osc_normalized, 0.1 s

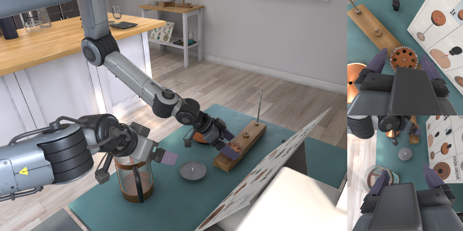R 276 55 214, 19 68 -71, 97 -26 0, 94. L 424 327 59, 67 25 -70, 35 -94 0, 94. Base. Camera 528 -390 636, -34 77 -53, 93 37 -6

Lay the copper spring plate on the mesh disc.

[0.000, 0.000, 0.000, 0.000, 0.000, 0.000, -1.00, 0.000, 0.000, 0.000, 0.000, 0.000, 0.000, -0.49, 0.000, 0.000, 0.000]
